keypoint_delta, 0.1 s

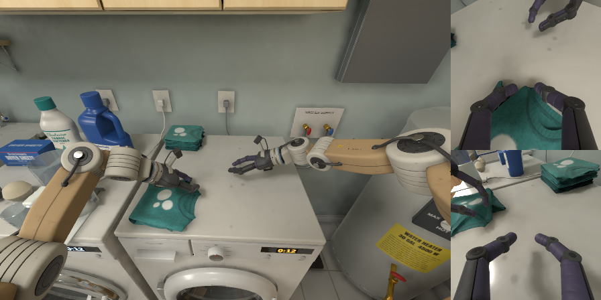R 33 439 503, -85 48 23, 35 17 92, 28, tips 0 -22 146, 0 22 147. L -111 439 422, 51 73 46, 66 0 -75, 26, tips 0 22 146, 0 -21 147. Base. Head -9 36. Camera 491, 0 59 81, 100 0 0

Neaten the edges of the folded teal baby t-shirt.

R486501501498499491500501500t500500500i500501500 L494500508505501485518501484t500500500i500500500 B500500500
